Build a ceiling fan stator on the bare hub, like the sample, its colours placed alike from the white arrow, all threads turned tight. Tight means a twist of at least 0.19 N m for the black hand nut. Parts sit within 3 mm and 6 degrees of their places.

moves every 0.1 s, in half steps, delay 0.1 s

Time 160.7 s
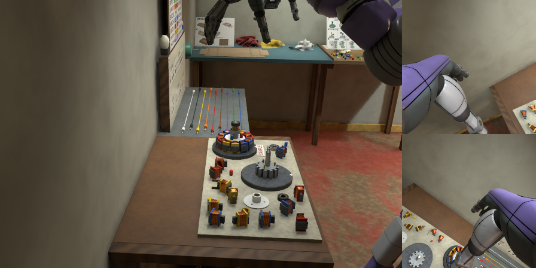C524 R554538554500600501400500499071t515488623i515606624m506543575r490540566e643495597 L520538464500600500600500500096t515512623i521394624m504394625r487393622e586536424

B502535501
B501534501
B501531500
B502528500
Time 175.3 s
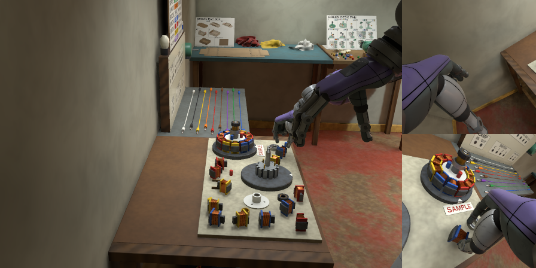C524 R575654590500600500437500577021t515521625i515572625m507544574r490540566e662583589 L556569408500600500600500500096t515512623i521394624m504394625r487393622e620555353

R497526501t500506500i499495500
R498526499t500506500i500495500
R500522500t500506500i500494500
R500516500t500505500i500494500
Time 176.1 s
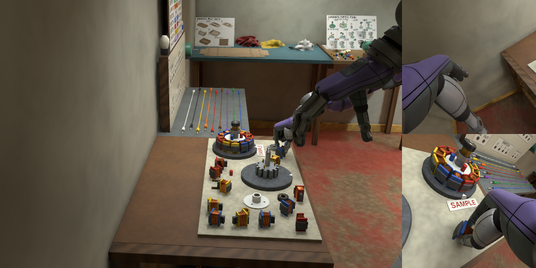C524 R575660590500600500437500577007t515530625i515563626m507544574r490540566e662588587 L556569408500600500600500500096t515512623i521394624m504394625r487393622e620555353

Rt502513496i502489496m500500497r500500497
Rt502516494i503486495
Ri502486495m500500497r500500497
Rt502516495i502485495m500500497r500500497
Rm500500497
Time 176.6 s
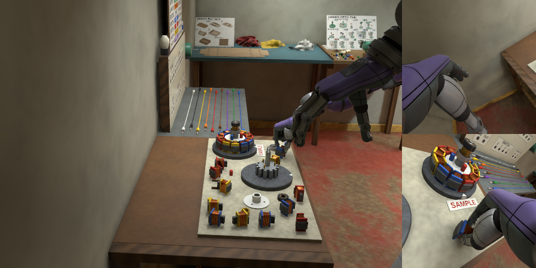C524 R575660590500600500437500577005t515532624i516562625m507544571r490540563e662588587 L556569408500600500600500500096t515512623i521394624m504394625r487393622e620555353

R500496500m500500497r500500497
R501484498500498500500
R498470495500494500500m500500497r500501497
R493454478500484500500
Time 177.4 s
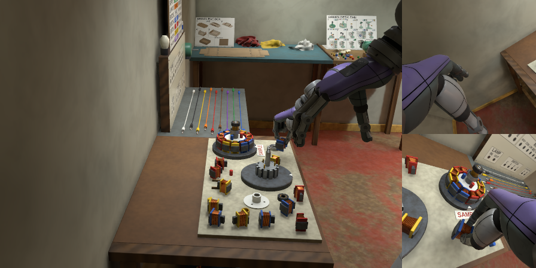C524 R573647582500600500421499561005t515533624i516561625m507544565r490542557e661576592 L556569408500600500600500500096t515512623i521394624m504394625r487393622e620555353

R478454424497444501500
R478462424497444501500
R479468422497444501500
R479474418497444501500
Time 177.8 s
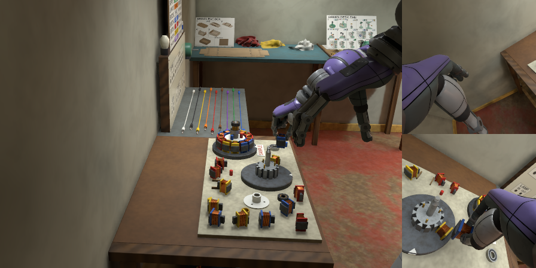C524 R569637565499600500403499525005t515533624i516561625m507544563r490542556e656566595 L556569408500600500600500500096t515512623i521394624m504394625r487393622e620555353

R479484418497446501500
R476506415497444501500
R476528415497444501500
R483550436497454501500
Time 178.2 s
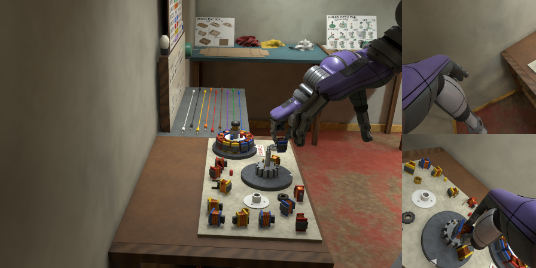C524 R565634549499600499401499488005t515533624i516561625m507544563r490542556e651574592 L556569408500600500600500500096t515512623i521394624m504394625r487393622e620555353

R491566465499464502500
R497562486499480502500
R499544496
R500522500
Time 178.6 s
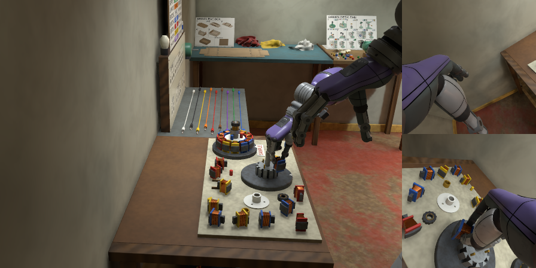C524 R562647538499600498410498457005t515533624i516561625m507544563r490542556e647586587 L556569408500600500600500500096t515512623i521394624m504394625r487393622e620555353

R502506501500500500500
hold
hold
R496484505492498497500
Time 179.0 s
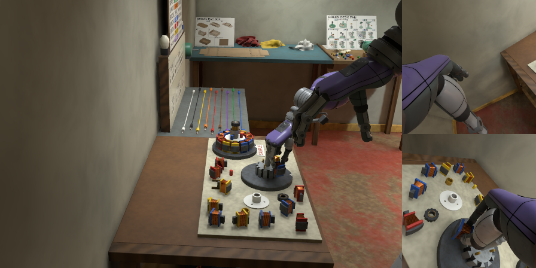C524 R562650538499600498410498457005t515533624i516561625m507544563r490542556e647587587 L556569408500600500600500500096t515512623i521394624m504394625r487393622e620555353

R495474509485498495500
R495492509484498496500
R498520506491498497500
R499520502
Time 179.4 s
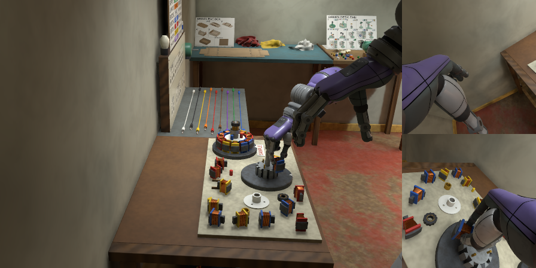C524 R561647539501600490410497456005t515533624i516561625m507544563r490542556e646584588 L556569408500600500600500500096t515512623i521394624m504394625r487393622e620555353

R500506500498500499500
hold
hold
hold
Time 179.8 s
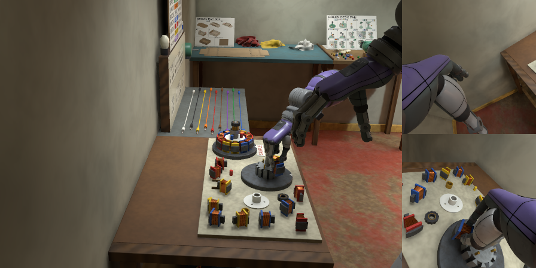C524 R561649539502599488410497456005t515533624i516561625m507544563r490542556e646586587 L556569408500600500600500500096t515512623i521394624m504394625r487393622e620555353

R500502500
R500504500
R500506500
R500508500
R500512500
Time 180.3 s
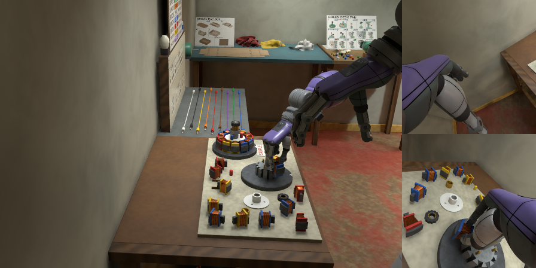C524 R561650539502599488410497456005t515533624i516561625m507544563r490542556e646586587 L556569408500600500600500500096t515512623i521394624m504394625r487393622e620555353

R500512500
R500510500
R500510500
R502512501
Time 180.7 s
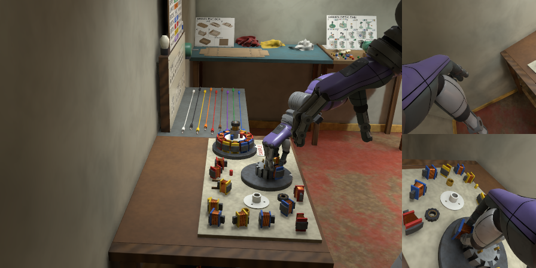C524 R561653539502599488410497456005t515533624i516561625m507544563r490542556e646587586 L556569408500600500600500500096t515512623i521394624m504394625r487393622e620555353

R502512501
R500512500
R500510500
R500506500
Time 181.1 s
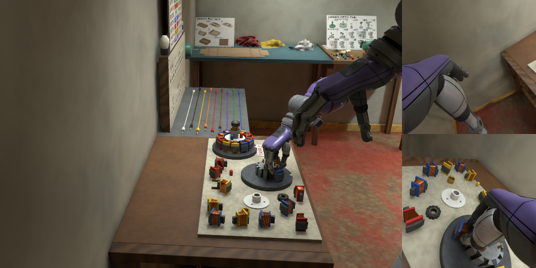C524 R561656539502599488410497456004t515533624i516561625m507544563r490542556e646589586 L556569408500600500600500500096t515512623i521394624m504394625r487393622e620555353

hold
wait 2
R500500500t501508498i501492498
R500502500t500501500i500499500
R500500500t500499500i500501500
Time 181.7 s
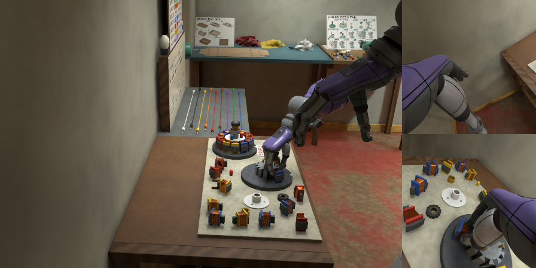C524 R561656539502599488410497456005t515533624i516561625m507544563r490542556e646589585 L556569408500600500600500500096t515512623i521394624m504394625r487393622e620555353

R500496500t500499500i500501500
R500482500t500498500i500502500
R496464499500498500500t500498500i500502500
R479446493502490501500t500492500i500507500m500499503r500499503
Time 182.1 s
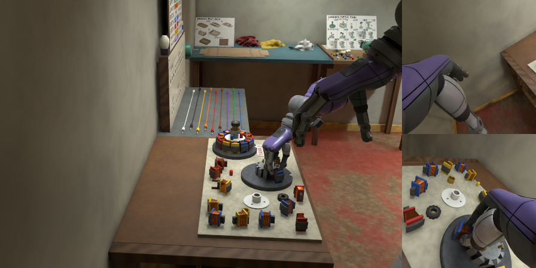C524 R561655539502599488410497456008t515531625i515564626m507544563r490542556e646588586 L556569408500600500600500500096t515512623i521394624m504394625r487393622e620555353

R458440487504482501500t500491500i500508500m500499507r500499505
R423458478506470502500m499500509r500500506
R394486470508460503500m499500506r500499506
R381506464509454503500m500500504r500499505
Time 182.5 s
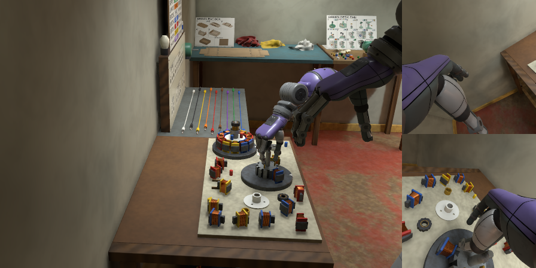C524 R552644536503600491417497444020t515522625i515572626m507543569r490541561e637589583 L557569408500600500600500500096t515512623i521394624m504394625r487393622e620555353

R386520463509456505500m500500502
R397528467508460507500m500501502
R416534474506470506500r500500501
R444534484505482504500m500500501
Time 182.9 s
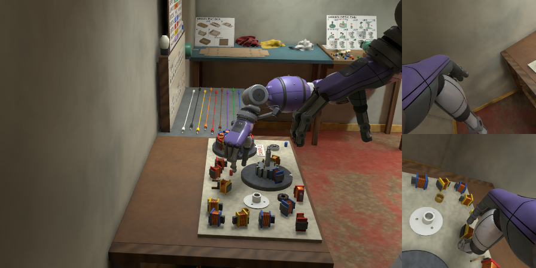C524 R530647530502600497437499422021t515521625i515573626m506543573r490540565e611595564 L556569408500600500600500500096t515512623i521394624m504394625r487393622e620555353

R471532492505490504500
R487520500503496503500
hold
hold
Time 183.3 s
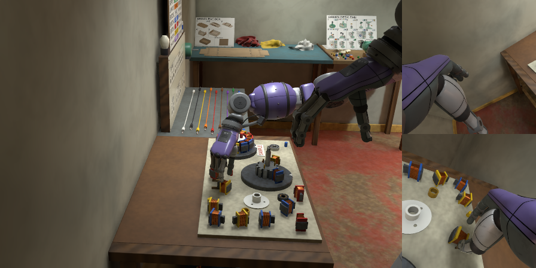C524 R519654526500600500448500414022t515521625i515573626m506543574r490540566e601593552 L556569408500600500600500500096t515512623i521394624m504394625r487393622e620555353

hold
hold
hold
R500514500t500506500i499494500
R500526500
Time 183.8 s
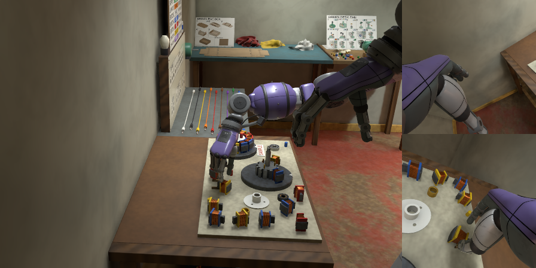C524 R519654527500600500448500415022t515521625i515573626m506543574r490540566e601593552 L556569408500600500600500500096t515512623i521394624m504394625r487393622e620555353

R500528500i500493500
R500524500t500505500i501493500
R500516500t500505500i501493500
R499508502t500505500i500493500
